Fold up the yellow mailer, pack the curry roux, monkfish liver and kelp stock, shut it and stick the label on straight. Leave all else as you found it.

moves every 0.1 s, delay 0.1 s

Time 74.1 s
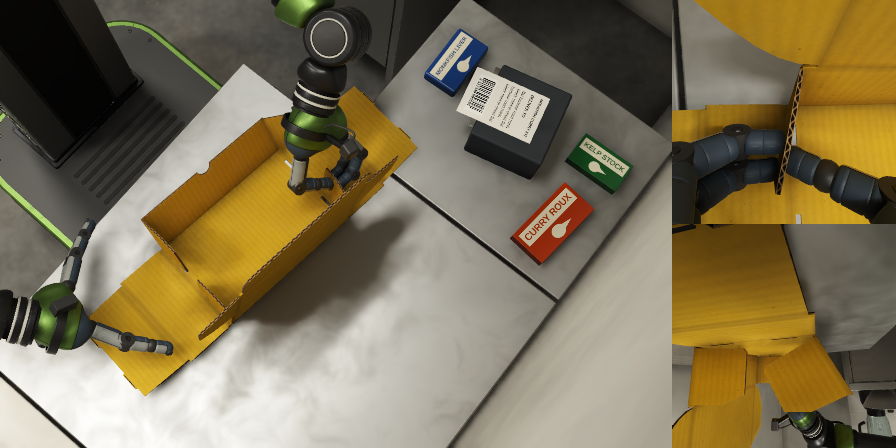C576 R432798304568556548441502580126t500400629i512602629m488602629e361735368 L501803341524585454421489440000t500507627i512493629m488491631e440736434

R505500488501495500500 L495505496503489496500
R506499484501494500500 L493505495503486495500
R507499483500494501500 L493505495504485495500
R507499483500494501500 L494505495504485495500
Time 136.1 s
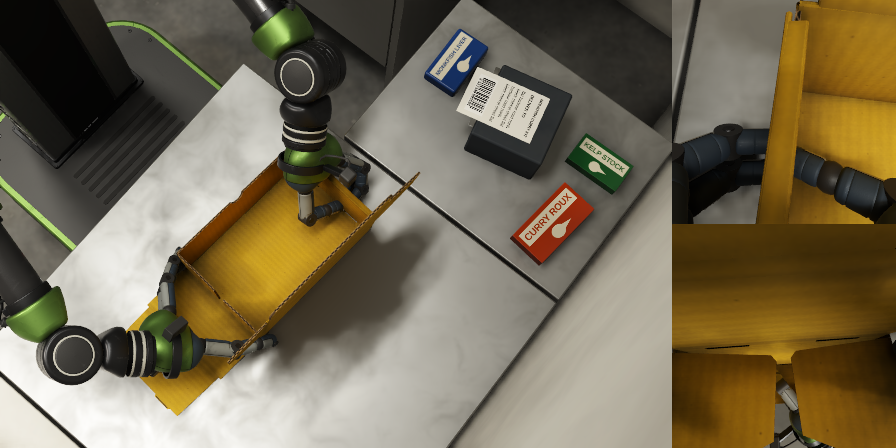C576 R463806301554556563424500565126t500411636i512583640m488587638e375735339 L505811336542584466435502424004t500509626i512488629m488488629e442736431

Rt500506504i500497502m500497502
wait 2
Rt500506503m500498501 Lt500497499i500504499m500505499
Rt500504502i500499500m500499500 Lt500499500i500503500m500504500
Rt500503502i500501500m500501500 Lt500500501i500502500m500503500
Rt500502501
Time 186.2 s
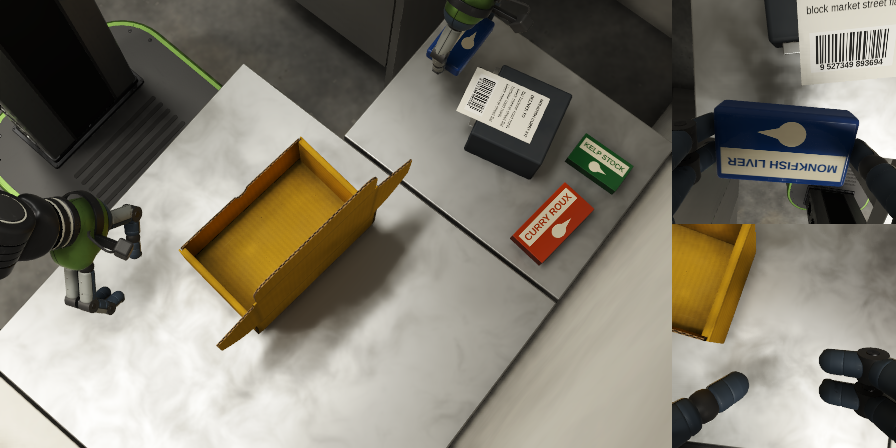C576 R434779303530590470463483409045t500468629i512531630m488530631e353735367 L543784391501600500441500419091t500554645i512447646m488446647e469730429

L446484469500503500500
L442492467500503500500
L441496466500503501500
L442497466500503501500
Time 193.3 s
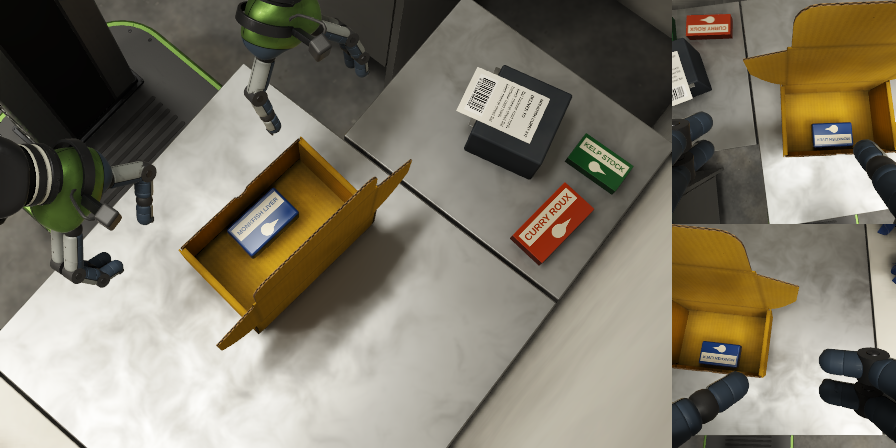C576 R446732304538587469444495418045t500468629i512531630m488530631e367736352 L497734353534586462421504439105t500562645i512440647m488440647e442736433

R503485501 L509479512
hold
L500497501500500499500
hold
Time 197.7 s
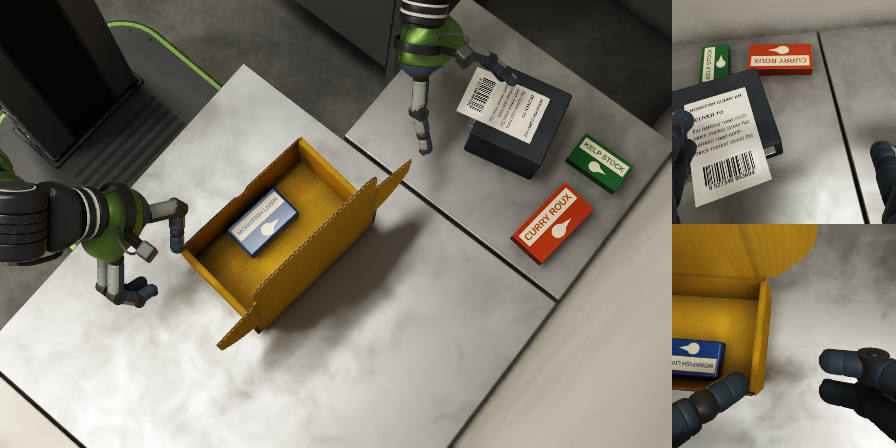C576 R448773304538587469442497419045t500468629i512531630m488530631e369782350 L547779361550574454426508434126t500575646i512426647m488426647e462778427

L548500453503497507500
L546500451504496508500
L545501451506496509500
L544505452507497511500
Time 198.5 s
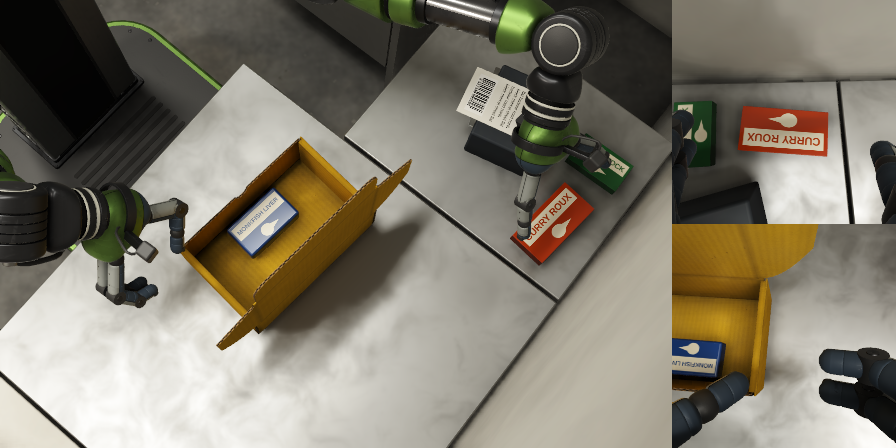C576 R448773304538587469442497419045t500468629i512531630m488530631e369782350 L579787333533589469430501429126t500575646i512426647m488426647e499748403

hold
hold
hold
L499499500
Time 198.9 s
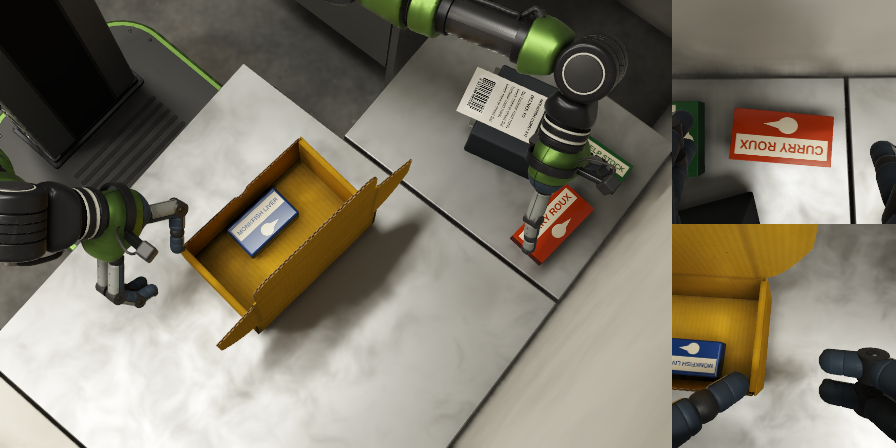C576 R448773304538587469442497419045t500468629i512531630m488530631e369782350 L580790331529591471430500428126t500575646i512426647m488426647e500747402

L499505500
L499515500
L499525500
L499530501500501500500
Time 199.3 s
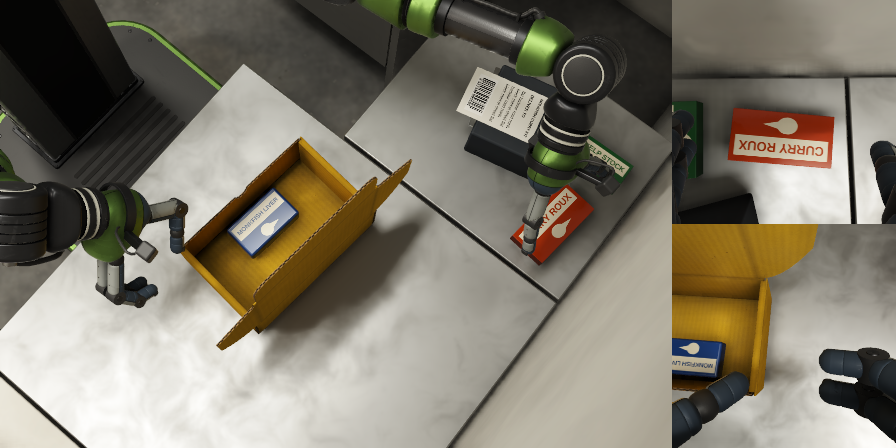C576 R448773304538587469442497419045t500468629i512531630m488530631e369782350 L580792331529591471430500428126t500575646i512426647m488426647e500747402

L499529501
L499525501
L499521501
L498519500
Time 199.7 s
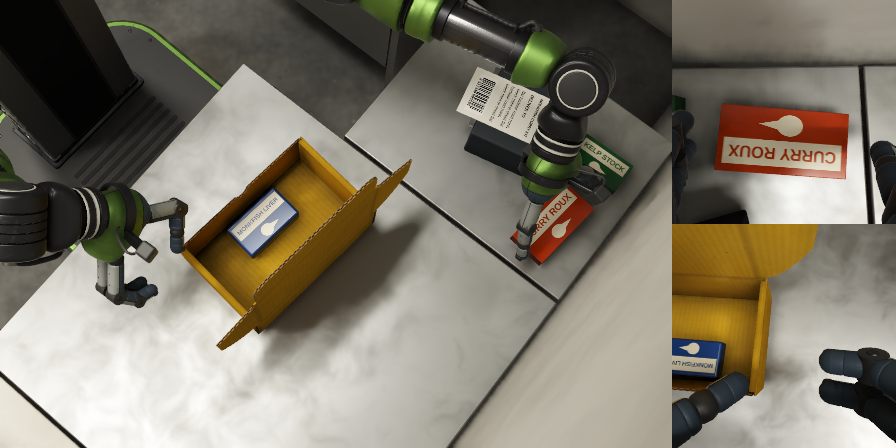C576 R448773304538587469442497419045t500468629i512531630m488530631e369782350 L580803331529591471429500429126t500575646i512426647m488426647e501746402

L499515500
L498509500
L499504501
hold
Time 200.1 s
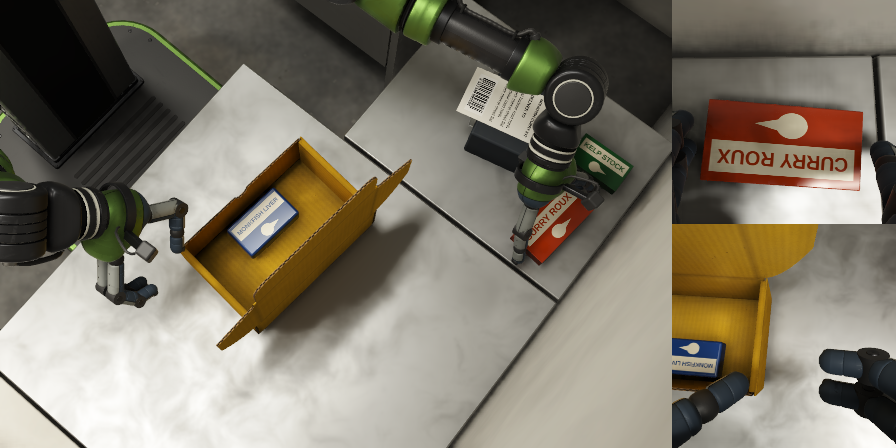C576 R448773304538587469442497419045t500468629i512531630m488530631e369782350 L580807331529591471429500429126t500575646i512426647m488426647e501746402

Lt500495500i500505500m500505500
hold
hold
Lt500496499i500504499m500503499
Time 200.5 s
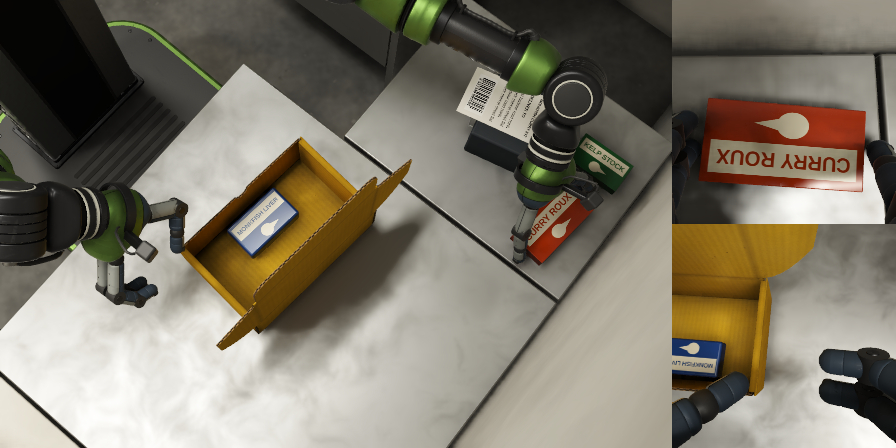C576 R448773304538587469442497419045t500468629i512531630m488530631e369782350 L580808331529591471429500429121t500570646i512431647m488431647e501746402

Lt500496500i500504500m500503500
Lt500495500i500504500m500504500
Lt500495500i500505500m500504500
Lt500501500m500504500
Lt500501500i500499500m500504500
Lt500496501i500502501m500501501
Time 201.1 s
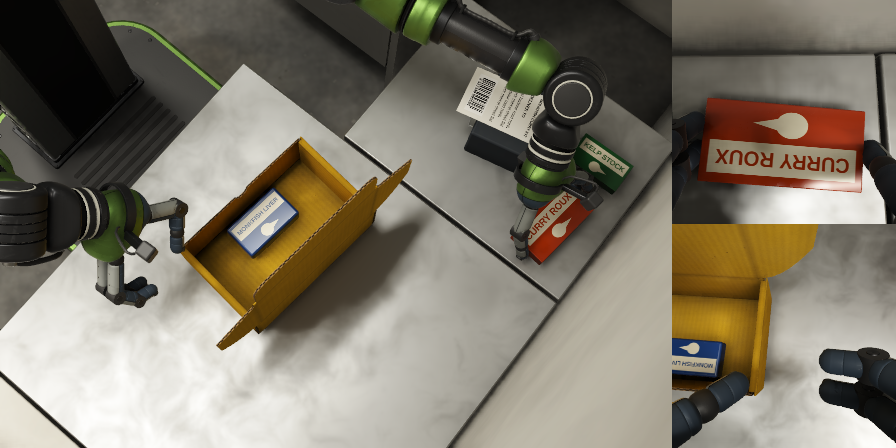C576 R448773304538587469442497419045t500468629i512531630m488530631e369782350 L580808331529591471429500429113t500566645i512436646m488435647e501746402

Lt500490502i500504501m500502501
Lt500487502i500508501m500505501
Lt500490502m500507502
Li500509502m500508502
hold
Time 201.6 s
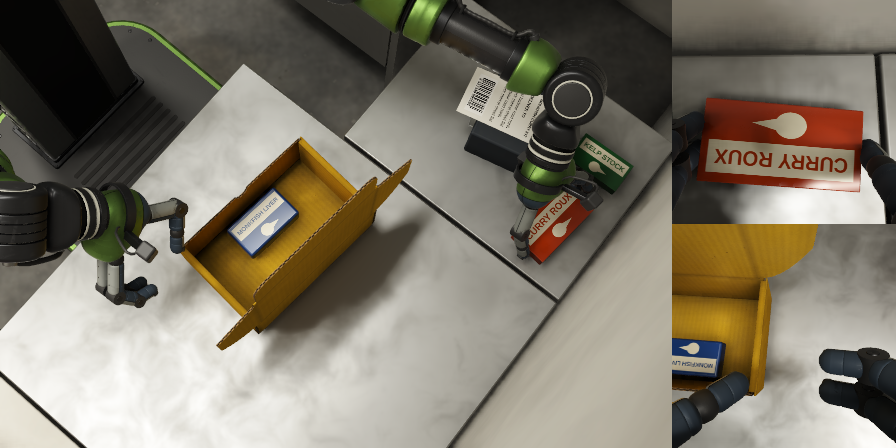C576 R448773304538587469442497419045t500468629i512531630m488530631e369782350 L580808331529591471429500429110t500563646i512436646m488436647e501746402

hold
hold
hold
L498498500
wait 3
L498476500497500496500
L498454501494500493500
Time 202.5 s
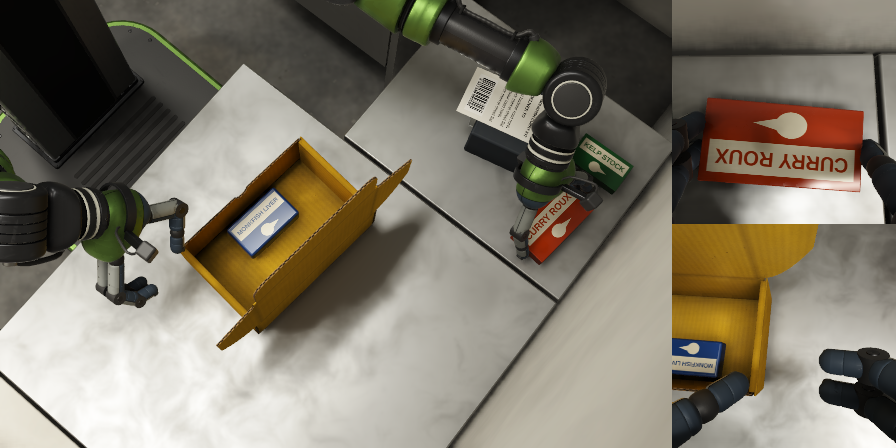C576 R448773304538587469442497419045t500468629i512531630m488530631e369782350 L580808331529591471429500429110t500563646i512436647m488436647e501746402

L495436503493500491500
L491433507493500491500
L478444517494500492500
L465461529495500493500
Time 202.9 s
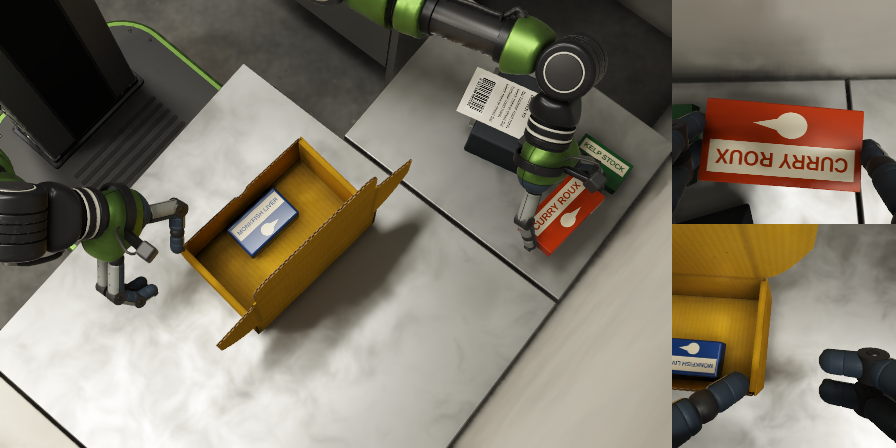C576 R448773304538587469442497419045t500468629i512531630m488530631e369782350 L578788332538586465430502429110t500563646i512436647m488436647e494755406

L453478539496500495500
L448489544496500496500
L445494546497500496500
L445497547498500497500
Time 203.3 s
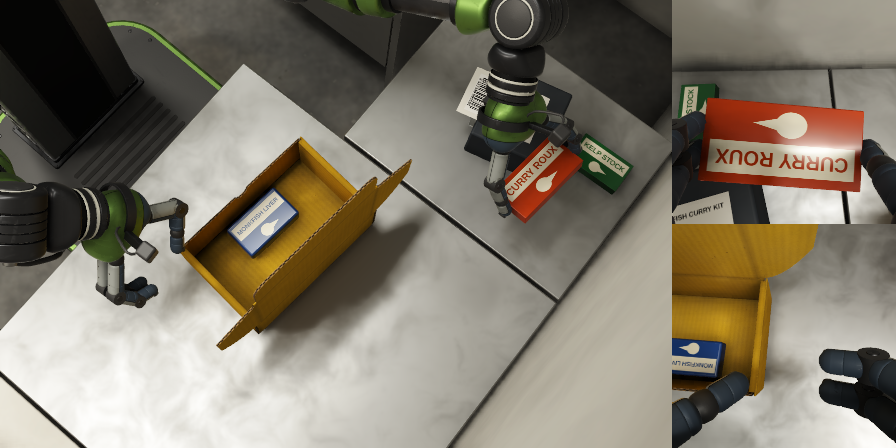C576 R448773304538587469442497419045t500468629i512531630m488530631e369782350 L564780344543581461430503429110t500563646i512436647m488436647e479769416

L444498546499500498500
L444498546499500499500
L442498542499500499500
L439498536
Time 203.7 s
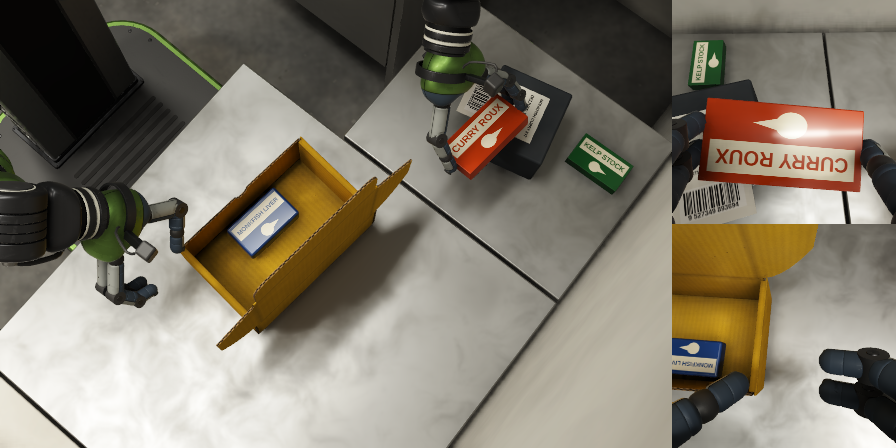C576 R448773304538587469442497419045t500468629i512531630m488530631e369782350 L548780356545579459430504429110t500563646i512436647m488436647e466776424

L436499523499500501500
L434500507500500503500
L437501487500500505500
L441502469500501506500
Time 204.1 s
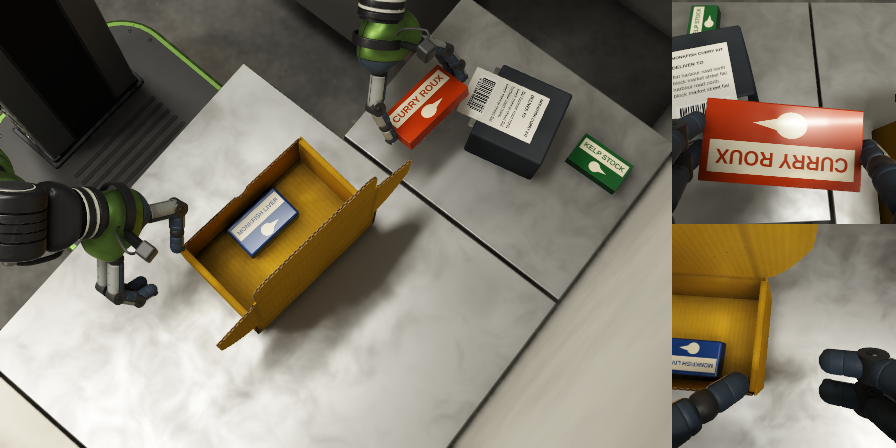C576 R448773304538587469442497419045t500468629i512531630m488530631e369782350 L525779364545579459430502429110t500563646i512436647m488436647e446781433

L448502456501501506500
L454503448502501506500
L458502445502500506500
L459502443503500506500
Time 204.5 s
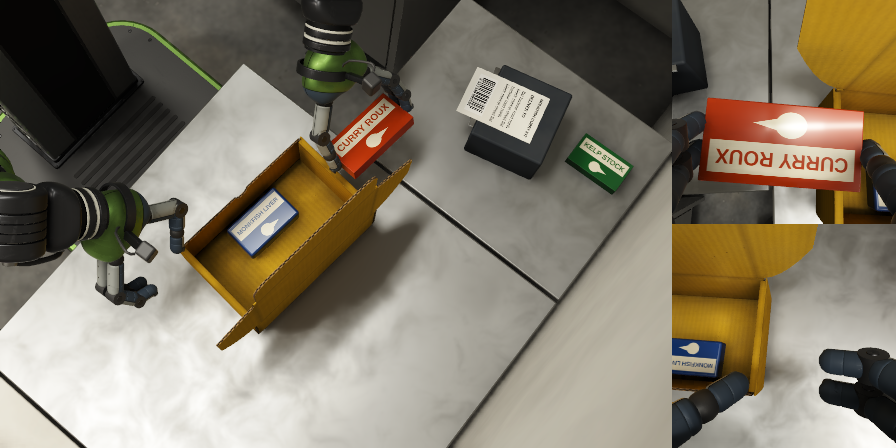C576 R448773304538587469442497419045t500468629i512531630m488530631e369782350 L508780350539583460430499429110t500563646i512436647m488436647e444782431

L459501442504500506500
L459501442505501506500
L459501442508501506500
L461501445509501506500
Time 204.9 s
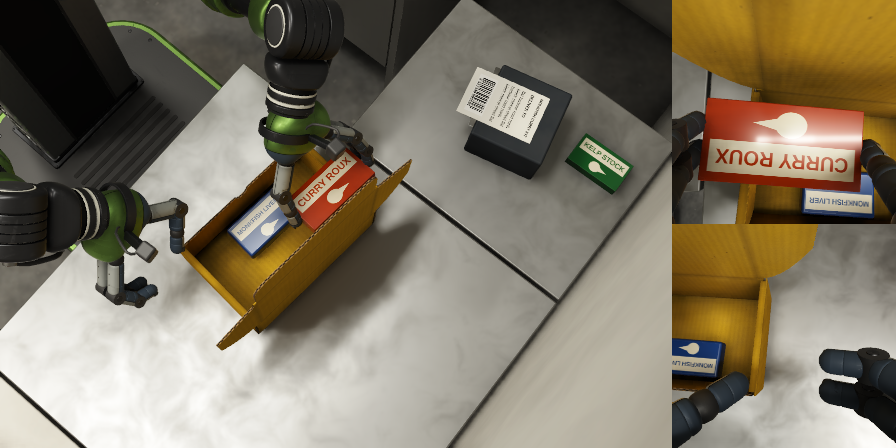C576 R448773304538587469442497419045t500468629i512531630m488530631e369782350 L495781330534587464430498429110t500563646i512436647m488436647e448780420

L471500460508500504500
hold
hold
hold
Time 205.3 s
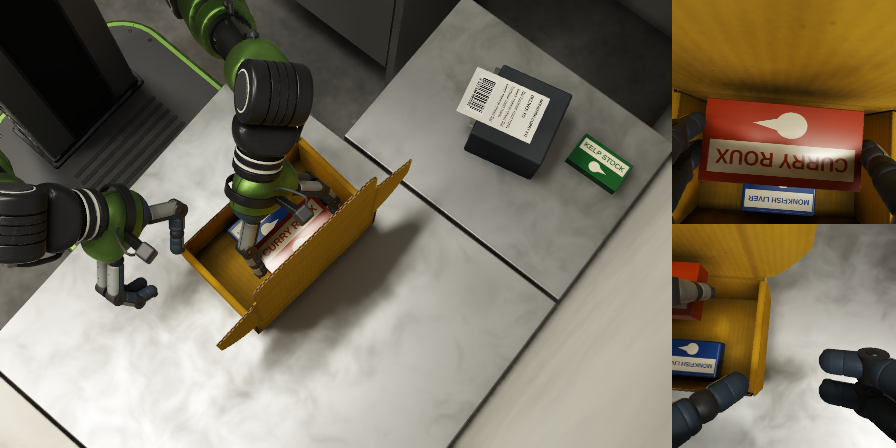C576 R447773304538587469442497419045t500468629i512531630m488530631e369782350 L487782317530591472430501429110t500563646i512436647m488436647e450777411

hold
hold
hold
hold
L500499501
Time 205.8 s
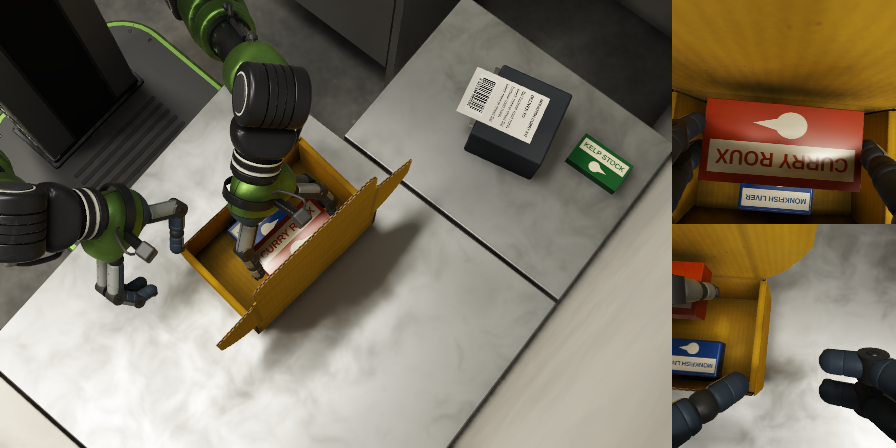C576 R447773304538587469442497419045t500468629i512531630m488530631e369782350 L487782318529591472430501429110t500563646i512436647m488436647e450777411

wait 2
L499519502
L498538502
L498551503
L498549502
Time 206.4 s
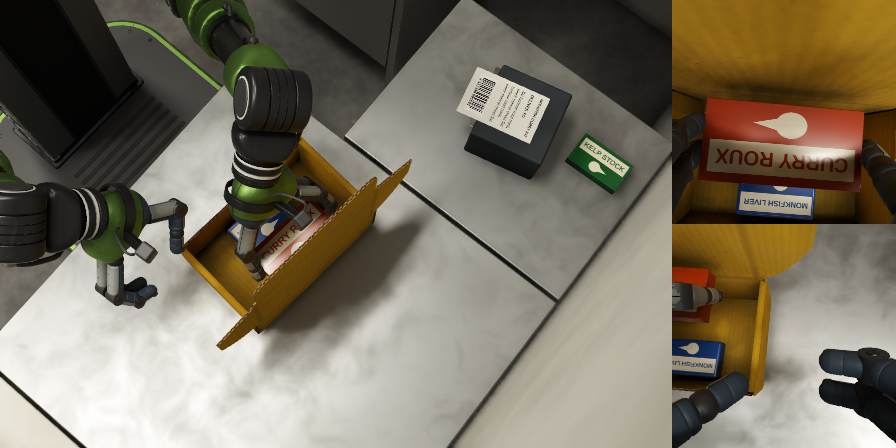C576 R447773304538587469442497419045t500468629i512531630m488530631e369782350 L487787318529591472430501429110t500563646i512436647m488436647e449778413

L499540502
L499531501
L500524501
L499520501
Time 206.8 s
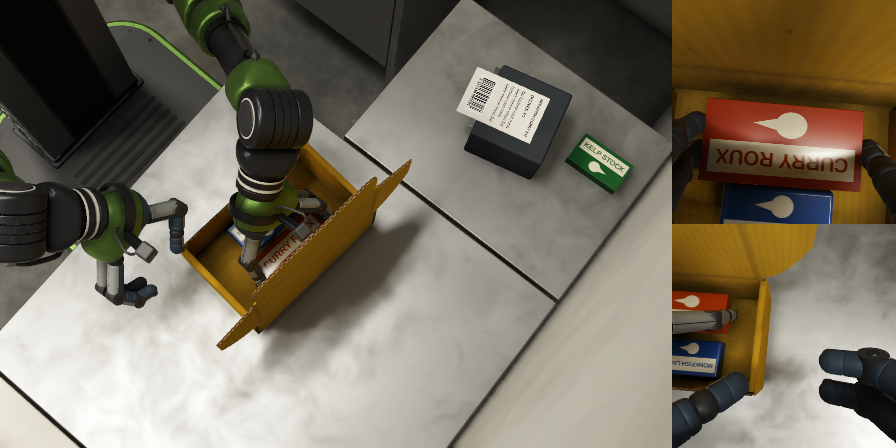C576 R447773304538587469442497419045t500468629i512531630m488530631e369782350 L486801318529591472430501429110t500563646i512436647m488436647e446780419

L499513501
L499506501
hold
hold
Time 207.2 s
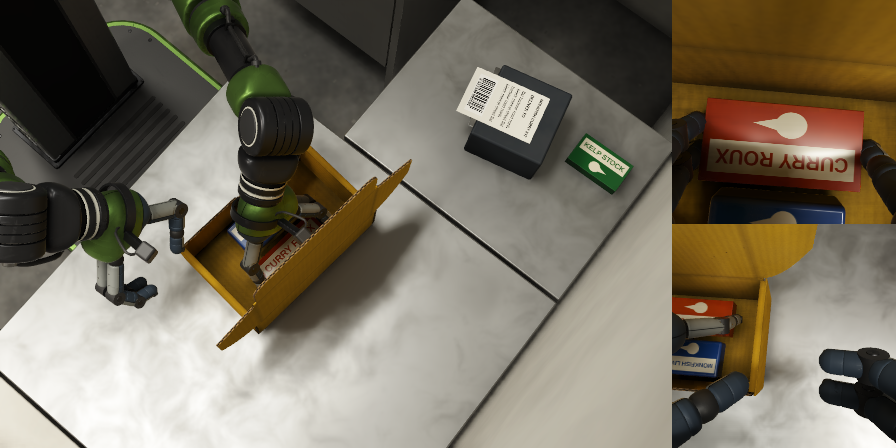C576 R448773304538587469442497419045t500468629i512531630m488530631e369782350 L486807318529591472430501429110t500563646i512436647m488436647e445780420

L500499501t500493501i500507501m500505501
Lt500498500i500502500m500502500
Lt500501500i500499500m500499500
Lt500502500i500498500m500498500
Lt500503500i500497500m500497500
